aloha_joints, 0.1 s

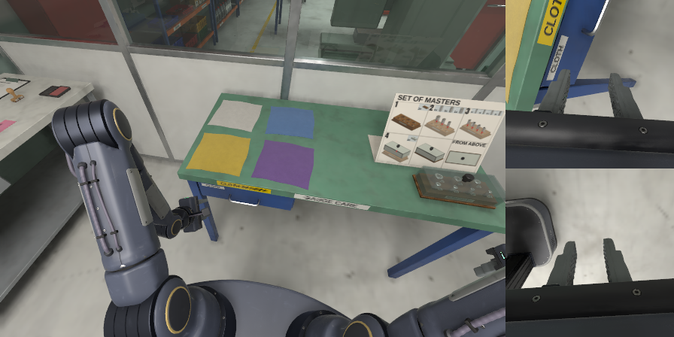R joints 16 20 -46 97 5 52 -60, 292 -556 1002, 0 0 -100, -1 -100 0, 31. L joints 13 43 -21 137 -34 -47 -73, 411 261 873, 67 -17 -72, -73 -30 -61, 44. Torso joints 576. Base. Head 10 50. Camera 48 13 1586, 63 11 -77, 17 -98 0
[0.222, 0.745, -0.365, 2.387, -0.595, -0.822, -1.266, 0.40, 0.279, 0.341, -0.808, 1.684, 0.083, 0.915, -1.054, 0.28, 0.576, 0.000, 0.000, 0.000, 0.174, 0.873]

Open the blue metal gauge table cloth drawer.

[0.229, 0.837, -0.357, 2.340, -0.652, -0.915, -1.346, 0.40, 0.279, 0.341, -0.808, 1.684, 0.083, 0.915, -1.054, 0.28, 0.576, 0.000, 0.000, 0.000, 0.174, 0.873]
